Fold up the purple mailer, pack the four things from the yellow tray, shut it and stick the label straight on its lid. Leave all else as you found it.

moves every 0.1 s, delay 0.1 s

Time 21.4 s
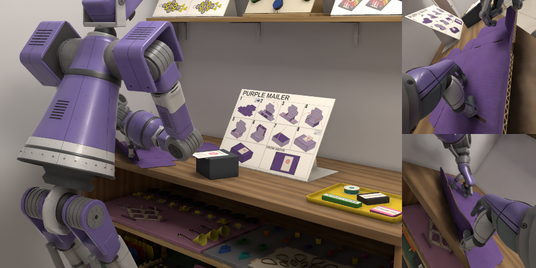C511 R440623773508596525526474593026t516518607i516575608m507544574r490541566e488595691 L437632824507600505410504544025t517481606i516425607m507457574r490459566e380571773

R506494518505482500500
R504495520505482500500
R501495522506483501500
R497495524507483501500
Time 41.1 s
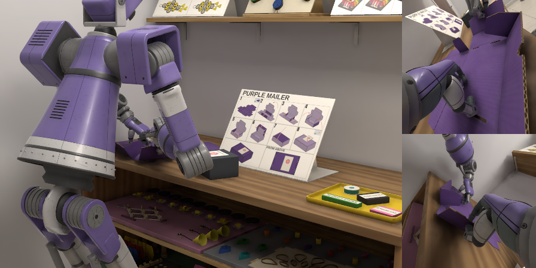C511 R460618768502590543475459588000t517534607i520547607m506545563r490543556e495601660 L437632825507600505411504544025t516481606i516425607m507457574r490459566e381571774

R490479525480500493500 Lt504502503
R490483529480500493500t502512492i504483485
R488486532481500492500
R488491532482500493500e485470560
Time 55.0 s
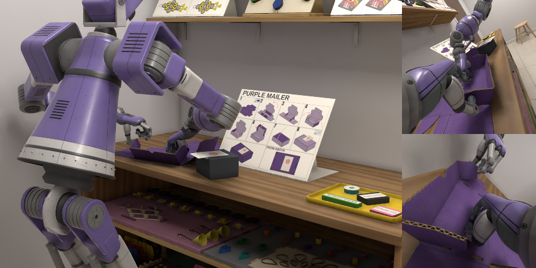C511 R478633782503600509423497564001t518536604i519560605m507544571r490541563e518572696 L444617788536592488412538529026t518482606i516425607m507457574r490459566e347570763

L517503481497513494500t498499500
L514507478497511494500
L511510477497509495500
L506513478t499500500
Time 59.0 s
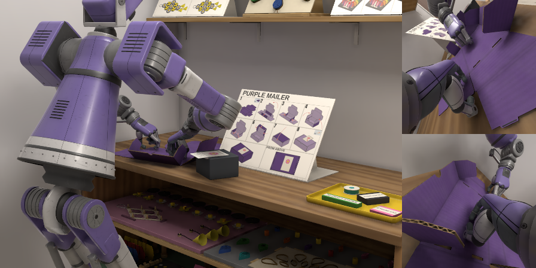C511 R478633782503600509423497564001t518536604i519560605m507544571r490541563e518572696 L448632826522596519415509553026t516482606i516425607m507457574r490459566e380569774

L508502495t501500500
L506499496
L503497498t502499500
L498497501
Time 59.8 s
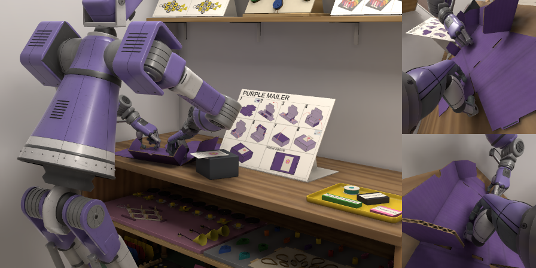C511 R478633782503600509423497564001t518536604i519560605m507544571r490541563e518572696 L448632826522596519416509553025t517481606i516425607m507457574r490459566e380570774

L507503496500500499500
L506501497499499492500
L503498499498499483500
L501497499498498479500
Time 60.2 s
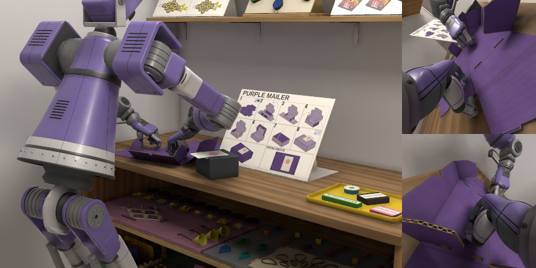C511 R478633782503600509423497564001t518536604i519560605m507544571r490541564e518572696 L449632825528594519416515552027t516483607i516425607m507457574r490459566e379571774

L501496500497498478500t499499500
L501494500497497478500
L501491500497496478500t500498500
L501488499497495478500t500498499
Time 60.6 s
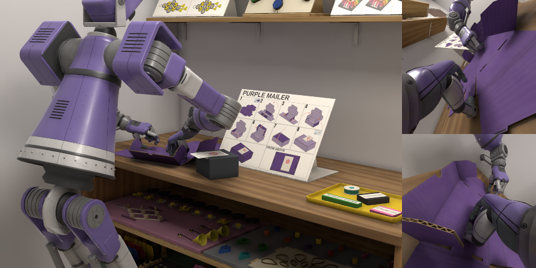C511 R478633782503600509423497564001t518536604i519559605m507544571r490541564e518572696 L450629825555582517422541548027t516483607i516425607m507457574r490459566e377576770

L503486499497496480500
Rm500500501 L506487497498497486500t501498499
Ri499502503 L508489497t501498499e494502497
L508491496
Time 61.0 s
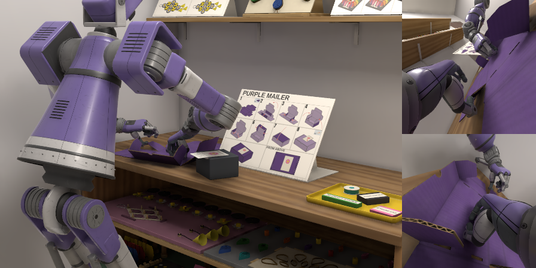C511 R478633782503600509423497564001t518535604i519559605m507544572r490541564e518572696 L451622825571568519432560542026t515482606i516425607m507457574r490459566e376580766

L510491495
Rt500497502 L511493493t501499500
Rr500500501 L510494494t501500500
L510496494t501500501
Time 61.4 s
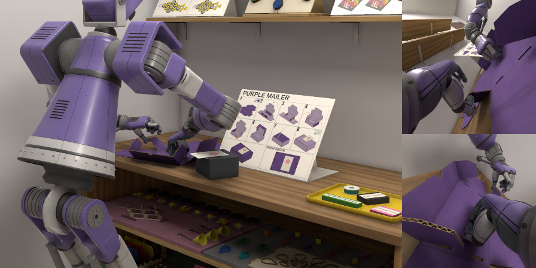C511 R478633782503600509423497564001t518535604i519559605m507544572r490541564e518572696 L455619823571568518432560542024t516480606i516425607m507457574r490459566e373580766

Rt500498502i500501502 L512498494
Rt500499502m500500499r500500499 L513499492500501502500t501500501
Rm500500498r500500498 L515499492500501504500
Rr500500498 L515499491500501503500t500501500
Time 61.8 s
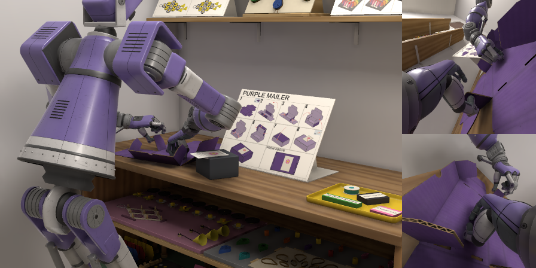C511 R478633782503600509423497564001t518535604i519559605m507544572r490541564e518572696 L460618820570569518431558543025t517481607i516425607m507457574r490459566e373581765

Rr500500498 L517501490
Rr500500499 L517503490
L518504490
Rm500500501r500500501 L517507490
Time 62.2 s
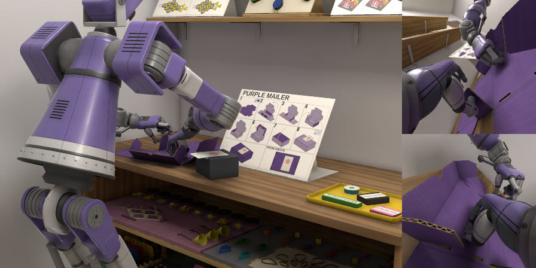C511 R478633782503600509423497564001t518535604i519559605m507544570r490541562e518572696 L466618815569571518430557543026t517482607i516425607m507457574r490459566e374582764

Rt499498502 L516510490500500501500
Rm500500502r500500502 L514513492501502508500t499499500
Ri499502502 L514516493503504516500
L511516495503504519500e509485515
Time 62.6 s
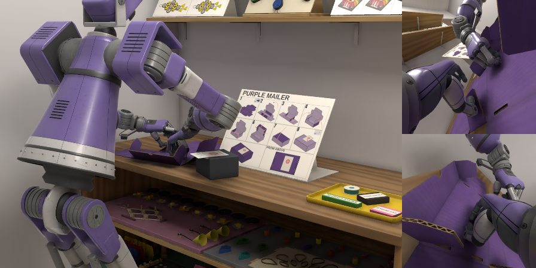C511 R478633782503600509423497564001t518535604i519559605m507544572r490541564e518572696 L472623811564575517427551545026t516481607i516425607m507457574r490459566e378584763

Rt500498502 L507515496502503518500e508485514
L503509499501502511500
Lt501500500
Ri500501502m500500499r500500499
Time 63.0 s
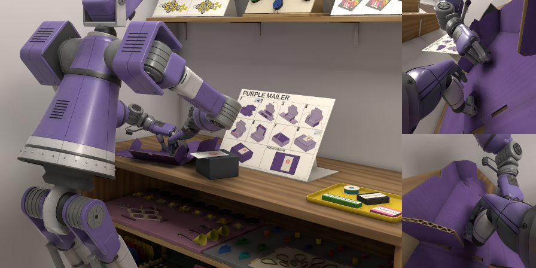C511 R478633782503600509423497564001t518536604i519559605m507544572r490541564e518572696 L475628810548586517420534549025t515481606i516425607m507457574r490459566e381578768

Rt500498502 Lt501501500
L501499500500500501500
L503488499501501505500t501501500
R501508498499500499500 L506475498502501510500
R501502500499502499500 L504467499501502514500
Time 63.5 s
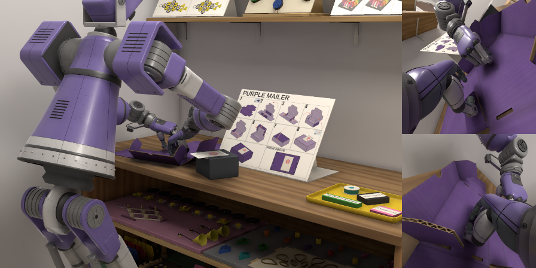C511 R478633782503600509423497564001t518535604i519559605m507544571r490541563e518572696 L475624810544588518419530551026t516482606i516425607m507457574r490459566e381577769

R500496503499504499500 L500467502501502517500
R493495507i499501502 L493473509502501516500
R485497509500502500500 L486481516502500513500
R486504506t500498501i500501501m499500502r500499503 L478491524502500509500
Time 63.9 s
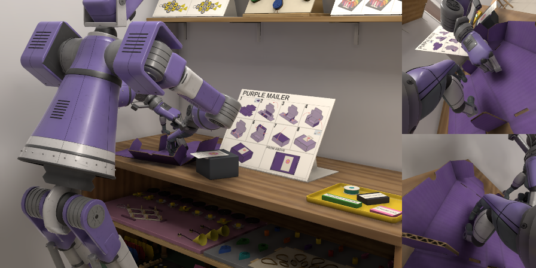C511 R476632784504600508425498567003t518534606i518560607m507544571r490541563e518571697 L473612812523595520415510552026t517482606i516425607m507457574r490459566e382566776

R493509503i500501501 L475499530503500506500
R498512501m500500502r500500502 L478502527503500504500
R499514499i499502501m500500502 L484502520502500503500
Ri499503502m500500501 L491502512
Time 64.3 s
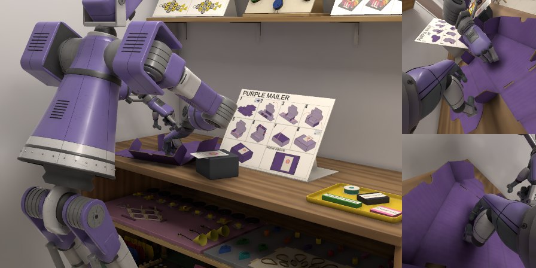C511 R473633786504600508426498567003t518533605i519559606m506543573r490540566e515572699 L464611822516596523415501553026t517482606i516425607m507457574r490459566e383561779

Rt500499502i499504503 L497502505500500501500
R500513499
Rt500499503i499504504
Ri498505504
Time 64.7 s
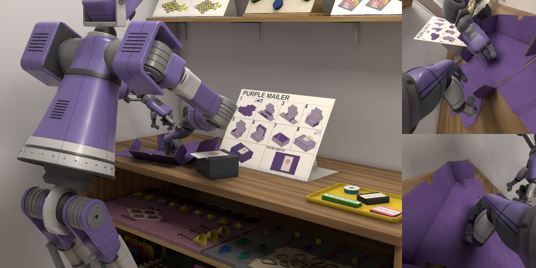C511 R473633786504600508426497567003t517533604i519559605m506543574r490540566e515572699 L462611824515596524415500553026t517482606i516425607m507457574r490459566e383561779

Rt500498504i498505505
Ri498506505 L500501503
Rt500497504i498506505
Rt500497504i498507505 L501501503
Ri498508506
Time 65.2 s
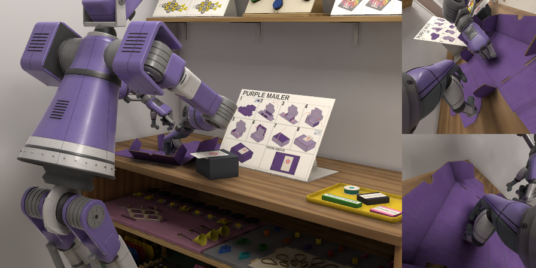C511 R473633786504600508426497567003t517533605i518559606m506543574r490540566e515572699 L462611824514596524415500553026t517482606i516425607m507457574r490459566e383561779

Rt500497505
Ri498509506
Rt501496505 L500507502t500495500i501505500
Ri498510506 L499519503500501500500
L499526503i500505500
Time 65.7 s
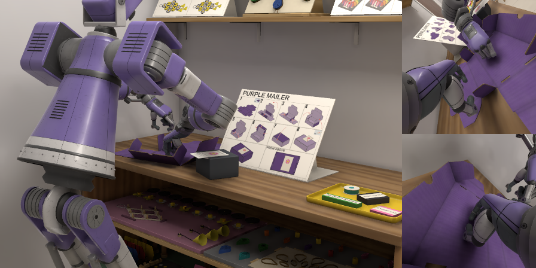C511 R473633786504600508426497567003t517533606i518559607m506543574r490540566e515572699 L462613824515596524415500553022t517479606i517428607m507457574r490459566e384561779

Rt500495505i497511506 L499525503500501500500i500504501e507504498
L500518502i500504501e505502500
Ri497511506 L500509502t500497500i500505500e502501501
Ri497511506 Lt501496500i501505500e502501500
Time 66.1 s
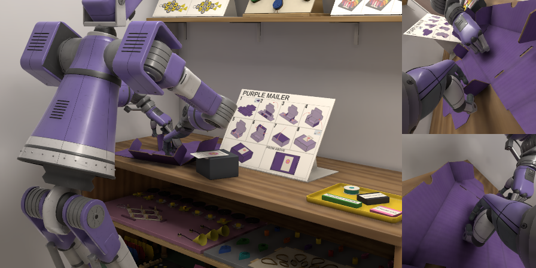C511 R473632786504600508426497567004t518533606i518560607m506543574r490540566e515572699 L462622825515596523416500554016t517476606i517433608m507457574r490459566e386563778

Lt501496500i501505500
Ri497512506 Lt501496500i501505500
Rt500495505 Lt500497500i500505500
Lt500497500i500505500
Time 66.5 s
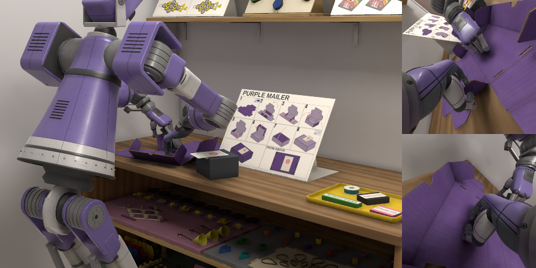C511 R473632786504600508426497567004t518533606i518561607m506543574r490540566e515572699 L462622825515596524416500554008t518471607i518440608m507457574r490459566e386563778

Ri497512506 L500501502t500496500i501505500
Lt500496500i501505500
Rt500494505 Lt500496500i501505500
Lt500496500
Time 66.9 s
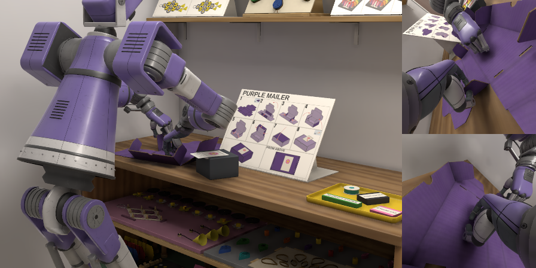C511 R473632786504600508426497567005t518533606i518562608m506543574r490540566e515572699 L462622825515596524416500554000t518467607i519446608m507457574r490459566e386563778

Lt500496500
Lt500499498i500502498
Lt501493495i501508494m500500498r500500498
Rt500494504 Lt502487491i503513490m500500497r500500497
Lt502484490i502514489m500500497
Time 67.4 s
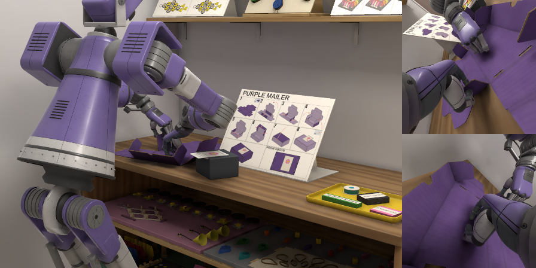C511 R473632786504600508426497567005t518533607i518562608m506543574r490540566e515572699 L462622825515596524416500554000t518464606i520449607m507457574r490459565e386563778

Lt502483490i502516489m500500497r500500497
L499499499501500499500i503515490m500500497r500500497
L497495493505500497500m500500497
L494493488507500496500i503515489m500500497r500500497
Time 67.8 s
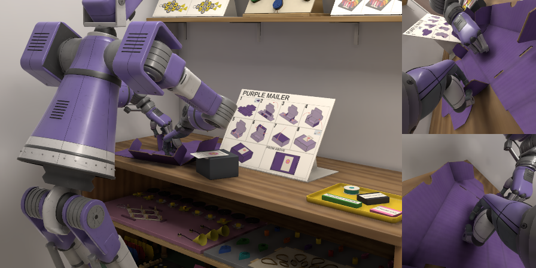C511 R473632786504600508426497567005t518532606i518562608m506543574r490540566e515572700 L462622824516596524416500554000t518464606i519450607m507456570r490459561e385563778

L491494485508500495500
L489497484508500494500i504516487m500500497r500499497
Ri497511506 L489498482508500494500
Rt499495504 L489501481508500495500m500500497
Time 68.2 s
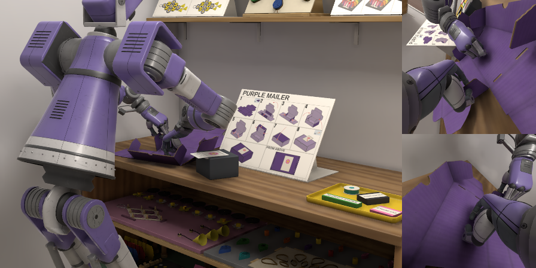C511 R473632786504600508426497567006t518532607i518563608m506543574r490540566e515572700 L459619820522591535416500554000t518463606i519450608m507456567r490459558e371566775

L489505481508501495500m500500497r499499499
Ri498509506 L489509481508501495500
Rt499496503 L489513482508501495500
Rt498496503 L489516484508500495500
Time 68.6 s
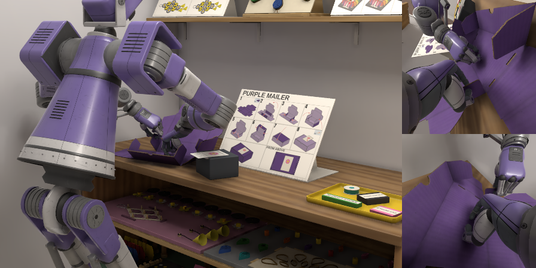C511 R473632786504600509426497567006t518532607i518563608m506543574r490540566e515572700 L455618813530583547416500554000t517463606i519449608m507456563r490458556e358567771

L490519485508500495500
Ri498508506 L493518489506501496500
Rt498496502 L497514495
hold
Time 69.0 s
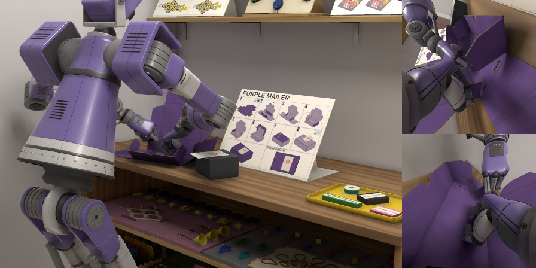C511 R473632786503600509426497567006t518532606i518563608m506543574r490540566e515572700 L451621807536574556416500554000t517464605i519450608m507456563r489458556e350568766

Lt503484491m500499500r500499500
Rt498497501i498507506
Rt498493502i497512506 L500509501
Rt498492502 L498510499
Rt499492502i497513506 L497512497
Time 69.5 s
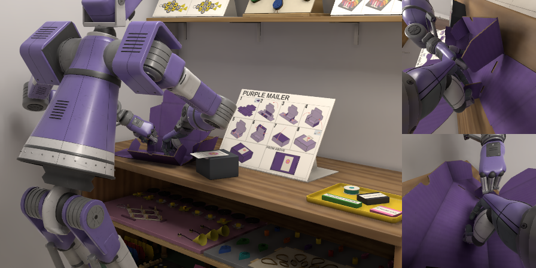C511 R472632786503600509426496567008t517531606i518563608m506543574r490540566e515572700 L451622807537574557416500554000t517464605i519450608m507455563r489457556e349568766

Ri497514506 L497512497
R502507497499498498500 L498510498
R501494495499497498500i498508504 L499508500
R498476494500495498500t501501499i500499500m500500499r500500499
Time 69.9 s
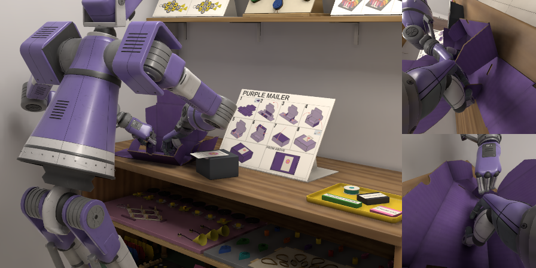C511 R473632785504600509425497567014t516526606i517566608m506543574r490540566e515572699 L450624805536574557416500554000t518464605i519450608m507455563r489457556e348568765

R495457494502493497500t502507497i502490495m500500497r500500497e516479500
R491453488504493497500t501510497i502487494m500500497
R485461476505494496500t501501501i500501500m500500502r500500501
R479478463507496495500t500498501m500500502
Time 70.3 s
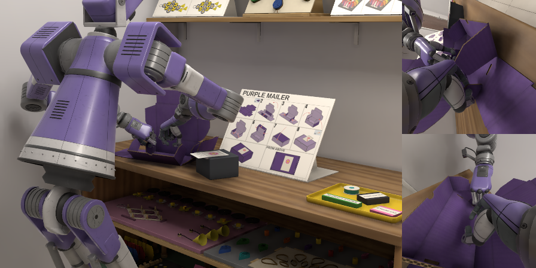C511 R471618782507599512420498560007t517530605i518561606m506543571r490540563e521566698 L450624805537574557416500554000t518464605i519450608m507455563r489457556e348568765

R473493454509498494500t500497501m500500502
R471505451509499494500r500500501
R470508451510499494500 Lt502484492i504516487
R476516461510500494500
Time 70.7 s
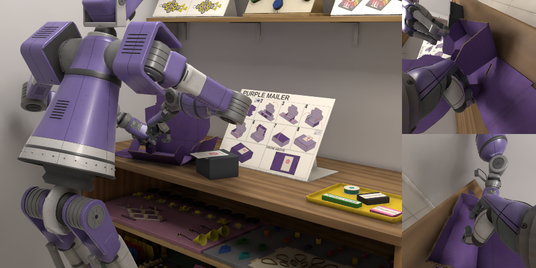C511 R461612765515596525418498557011t517528606i518566608m506543574r490540566e526568688 L450624805537574557416500554000t518464605i519450608m507455563r489457556e348568765

R485530476509500495500
R494539490507500496500
R499538498505500496500
R504522506503500498500
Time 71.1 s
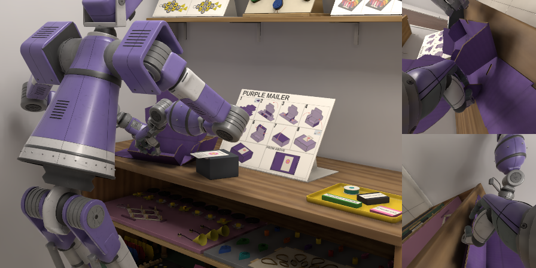C511 R454623754521590537418496556011t517528606i518566608m506543574r490540566e522579677 L450624805537574557416500554000t518464605i519450608m507455563r489457556e348568765

R507504513
R511492519497500502500
R512489521492500504500
R513491521491500505500e509477523
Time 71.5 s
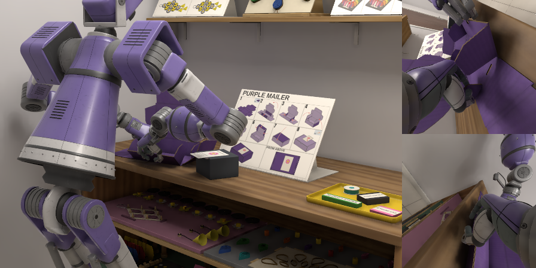C511 R457626758522590538417497556011t517528606i518566608m506543574r490540566e522579678 L450624805536574557416500554000t518464605i519450608m507455563r489457556e348568765

R513497520491500505500m500501501
R511502516492500504500
R507505509m500502502
hold
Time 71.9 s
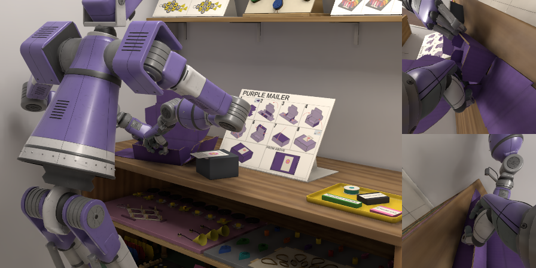C511 R460622765515594529417496556011t517528606i518566608m506543573r490540566e525571686 L450624805536574557416500554000t518464605i519450608m507455563r489457556e348568765

Rm500502502
Rm500501503
hold
hold
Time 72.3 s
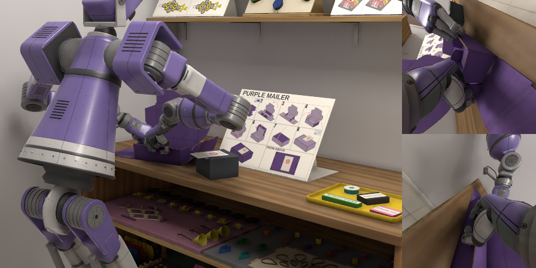C511 R461622765514595529417495556011t517528606i518566608m507543574r490540566e525571686 L450624805536574557416500554000t518464605i519450608m507455563r489457556e348568765

R502505502m499502502
R503503504 L500506500500500500500
R503502505 L500506500505499497500
R502502504 L499505500511498493500t502485493i504516486
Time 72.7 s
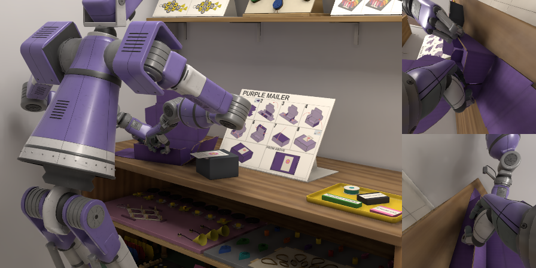C511 R461622766514595528417496556012t517528606i518566608m506544575r490540566e525570686 L450624806537573558416500554000t518464605i519450608m507455563r489457556e348568765

R501502502 L499504500514498491500
L499504500516498491500
R500502501 L499503500516498490500
Rm500500501 L500502499515499491500
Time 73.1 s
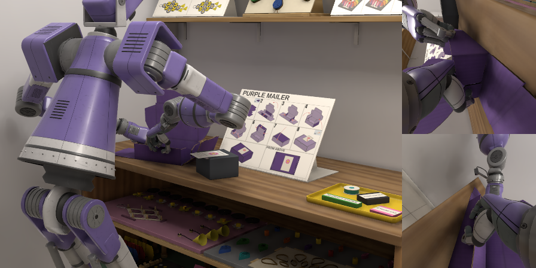C511 R462622767515595527417497556012t517528606i518566608m506544575r490540566e525570687 L450624806543554572414499552000t518464606i519450608m507455563r489457556e345572760

L499501500510499494500
R500501499
R497494494
R495485490m501500500
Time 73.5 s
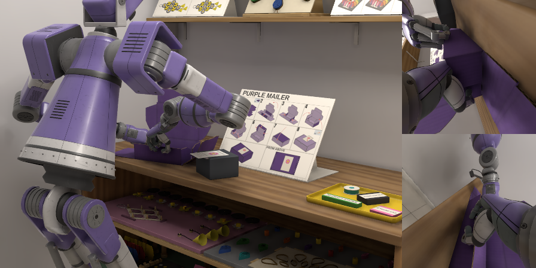C511 R462622767515595527417497556012t517528606i518566608m506544576r490540566e525570687 L450623807546543578414500551000t518464606i519450608m507455563r489457556e343576755

R498470494m500499499
R507462501
R523463508499499503500
R536474511498498506500
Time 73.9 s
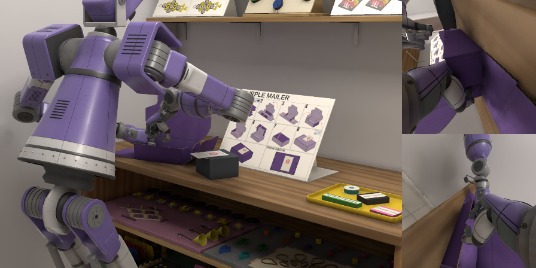C511 R463609765515595527417497556011t517528606i518566608m506543575r490540566e528565687 L450623807546543578414500551000t518464606i519450608m507455563r489457556e343576755

R546481513497498508500
R549485514497497508500
R546488513498497507500
R542489512498498506500
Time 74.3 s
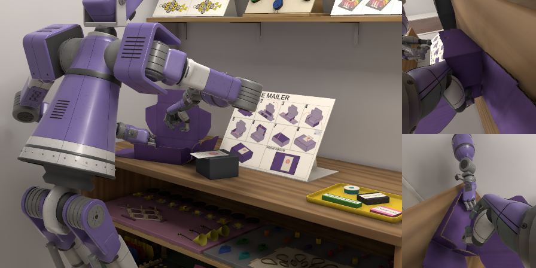C511 R481601770504597524416490553011t517528606i518566608m506543575r490540566e534556683 L450623807546543578414500551000t518464606i519450608m507455563r489457556e343576755

R532492509498499505500
R522494506499499504500 Lt502484491
R511498503
hold
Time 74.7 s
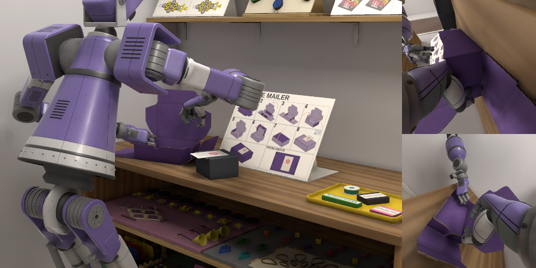C511 R493598774496597522416485552011t517528606i518566608m506543575r490540566e535555682 L450623807545543578414500551000t518464606i519450608m507455563r489457556e343576755

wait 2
Rt500499501i500501502
Rt501494509i499509511m500501509
Rt501481517i500522517m499514535
Rt501468515i502530513m499537546
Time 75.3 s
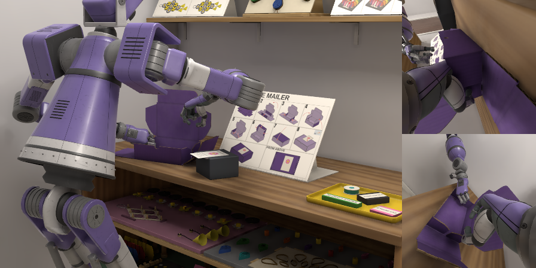C511 R493598774497597522416486552015t518526609i517569613m506543577r490540566e535555682 L450623807545543578414500551000t518464606i519450608m507455563r489457556e343576755

Rt498469507i505527504m501557536
Ri505512499m501540515
Rt497492498i504506498m501525501
Rt498497499m501511499
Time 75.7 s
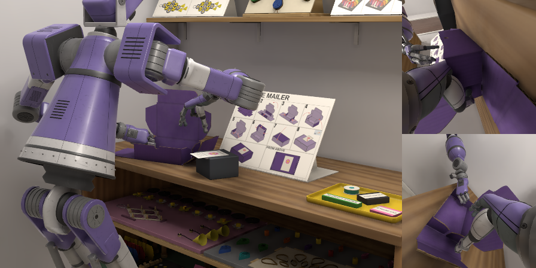C511 R493598774497597522416486552093t517491624i521603625m506595626r490540566e535555682 L450623807545543578414500551000t518464606i519450608m507455563r489457556e343576755

hold
Ri501501500m500503500
hold
hold
R511502495501499502500t500505502i500489502m500495500
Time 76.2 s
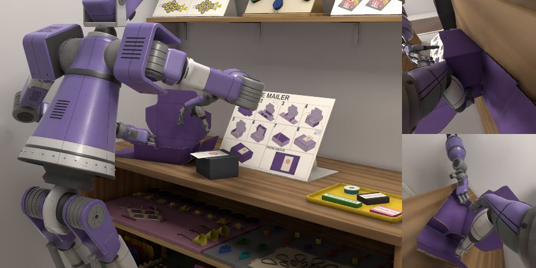C511 R493598774497597522416486552096t515488623i524606624m506606625r490540566e535555682 L450623807545543578414500551000t518464606i519450608m507455563r489457556e343576755

R524504489502499504500t500511502i500484502m500489500
R537507482503499506500t500512501i500486501m500488500
R544508479504499507500t500511500i500490500m500489500
R548510476505500509500i500490500m500488500e504506470
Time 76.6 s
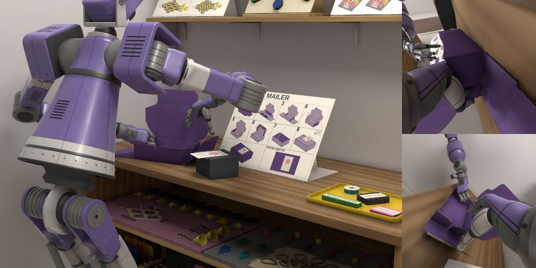C511 R502599770492597524416480550082t515497625i524591626m506596625r490540566e537556676 L450623807546543578414500551000t518464606i519450608m507455563r489457556e343576755

R546512476506500511500i500490500m500488500e502508474
R538519479506501512500t500503499i500490500m500488500e497513483
R527527485505501512500t500508500i500495500m500495500e493518492
R509533495504501508500t500511500i500497500m500495500e490519502 L500503499
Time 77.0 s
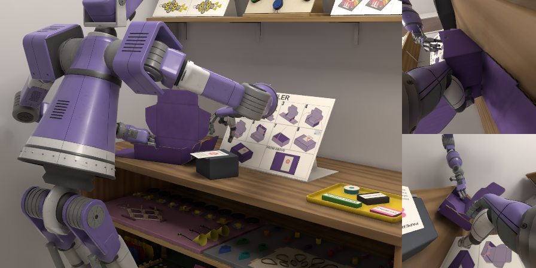C511 R520604760477592532420463548060t515505625i524578626m506581626r490540566e537560665 L450623807546544578414500551000t518464606i519450608m507455563r489457556e343576755

R494536503503500506500t500510500e488521508
R480520512503500506500t500501499i500497499m500497499
R472502516504501508500t501510498i499493498m500493498r500500498
R469491518505501510500t500503500i500501500m500499500r499500500
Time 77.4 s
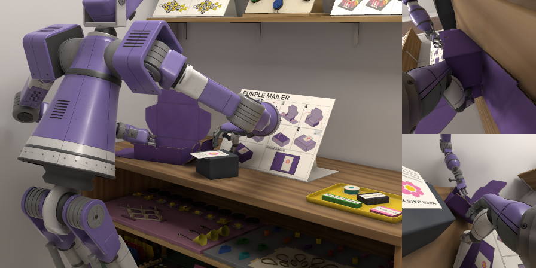C511 R518616761467587537425452546045t515515625i524575626m506576625r490540566e533569668 L450623807546543578414500550000t518464606i519450607m507455563r489457556e343576754

R468490517505501511500t500506500i500499500m500498500r500500499
R467493518505501511500t500498501i500504501m500504501r500500501
R467496518506501512500i500502500e487515509
R470500517505501511500t500498500
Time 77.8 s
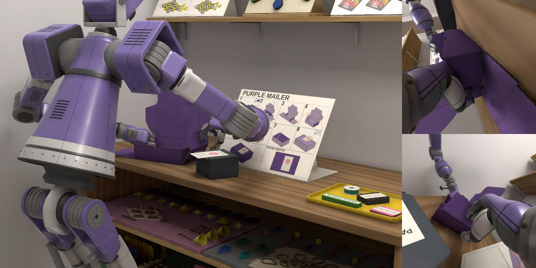C511 R505612768455578544434438543037t515520624i523573625m506573625r490540565e528574670 L450623807545543578414500550000t518464606i519450607m507455563r489457556e343576754

R474503515504501509500
R478506512i501503501
R482508510
R486509507497500493500m500499500
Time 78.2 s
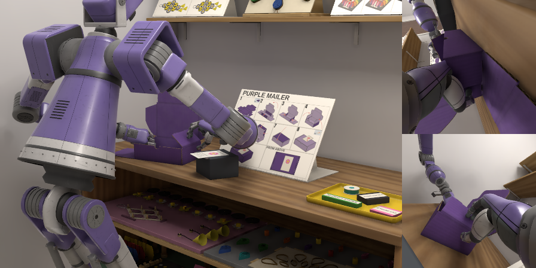C511 R493612775446569549444428540042t515518624i523574625m506576625r490540566e522580675 L450623807545543578414500550000t518464606i519450607m507455563r489457556e343576754

R490509506494499487500
R495505503496499489500
R498503501498500496500
Ri500500499
